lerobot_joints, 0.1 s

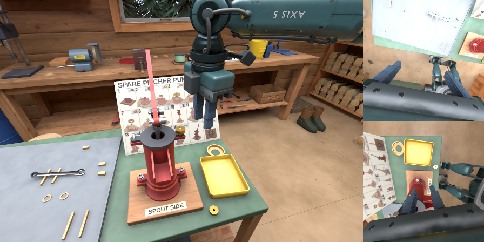R joints 126 34 -107 101 -60 90 136, 424 -132 290, 0 -1 -100, -96 -27 0, 32. L joints 0 126 23 98 130 -103 20, 346 388 397, 0 0 -100, 0 -100 0, 110. Torso joints 411. Base. Head -11 34. Camera 116 -18 507, 81 -16 -57, -20 -98 0
{"right_j1.pos": 126.3, "right_j2.pos": 34.2, "right_j3.pos": -106.7, "right_j4.pos": 100.6, "right_j5.pos": -60.2, "right_j6.pos": 90.1, "right_j7.pos": 136.1, "right_grip.pos": 29, "left_j1.pos": -0.3, "left_j2.pos": 126.4, "left_j3.pos": 22.7, "left_j4.pos": 97.9, "left_j5.pos": 130.2, "left_j6.pos": -102.9, "left_j7.pos": 20.3, "left_grip.pos": 100, "t1.pos": 410.9, "forward.pos": 0.0, "left.pos": 0.0, "turn_left.pos": 0.0, "pan.pos": -11.4, "tilt.pos": 34.5}

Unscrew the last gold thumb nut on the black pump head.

{"right_j1.pos": 124.0, "right_j2.pos": 25.8, "right_j3.pos": -106.4, "right_j4.pos": 91.9, "right_j5.pos": -59.9, "right_j6.pos": 89.7, "right_j7.pos": 137.9, "right_grip.pos": 29, "left_j1.pos": -0.2, "left_j2.pos": 126.4, "left_j3.pos": 22.7, "left_j4.pos": 97.9, "left_j5.pos": 130.3, "left_j6.pos": -102.9, "left_j7.pos": 20.3, "left_grip.pos": 100, "t1.pos": 410.8, "forward.pos": -0.1, "left.pos": -0.1, "turn_left.pos": 0.0, "pan.pos": -11.4, "tilt.pos": 34.4}
